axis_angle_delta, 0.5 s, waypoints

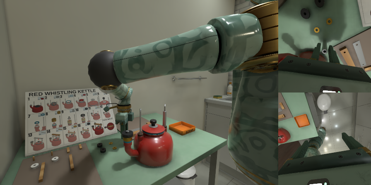R 381 -297 410, 3 1 -100, -1 -100 -1, 110. L 491 313 55, -1 0 -100, 71 -71 0, 26. Base. Camera -42 570 345, 83 -54 -13, -54 -84 0

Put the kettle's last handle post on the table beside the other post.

left position: -3.0 -3.3 18.8; rotation: 0.02 0.00 1.00 22.5; gripper: 3.2
